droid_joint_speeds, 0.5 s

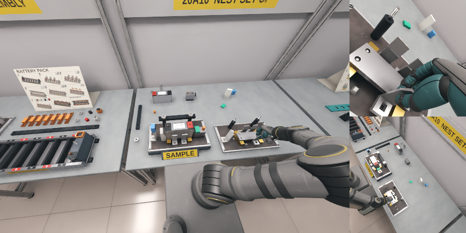R joints 110 31 45 111 16 30 -80, 279 -366 87, -6 -5 -100, 99 -10 -6, 0, tips 13 32 105, 20 43 103, 4 45 106. Torso joints 576. Base. Head -6 53. Camera 13 150 691, 60 -6 -80, -10 -100 0

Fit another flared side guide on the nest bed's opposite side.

[-0.02, 0.06, -0.02, 0.01, -0.02, -0.06, -0.02, 1.00, 0.000, 0.000, 0.000, 0.000, 0.000, 0.000, 0.000, 0.000, 0.000, 0.000, 0.000, 0.000, 0.000, 0.00, 0.00]
